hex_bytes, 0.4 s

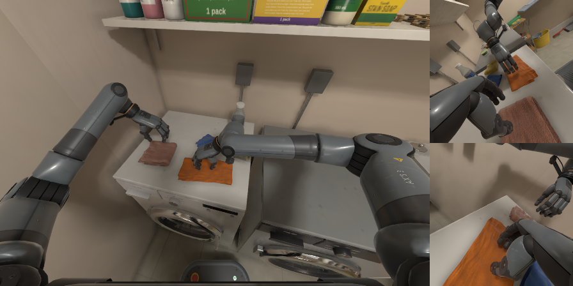R -42 532 369, -1 100 0, -99 -1 12, 39, tips 17 19 124, 26 75 125, 6 75 125, -15 75 121. L -261 450 462, 1 100 -1, -100 1 -3, 46, tips 16 -15 124, 26 -78 125, 6 -78 125, -15 -78 120. Base. Head 0 46. Camera 1416, 0 72 70, 100 0 0

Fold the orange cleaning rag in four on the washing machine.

7FD7FB8D380180B80A96A8008008008008008008008008008008008008008008007F5801806848800800800800800800800800800800800800800800800800800
